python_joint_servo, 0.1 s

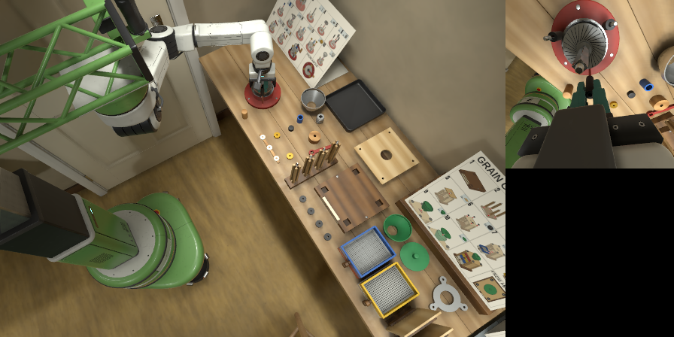R joints -67 69 93 92 -69 -88 -86, 778 133 123, 0 0 -100, 86 -50 0, 15. Torso joints 511. Base. Camera 398 -536 1203, 15 34 -93, 86 -50 -4
arm.servo_j([-1.176, 1.196, 1.631, 1.611, -1.196, -1.534, -1.496])
arm.gripper.move(0.015)
torso.move(0.511)
base.move(0.000, 0.000, 0.000)

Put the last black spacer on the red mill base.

arm.servo_j([-1.176, 1.193, 1.633, 1.609, -1.193, -1.531, -1.494])
arm.gripper.move(0.000)
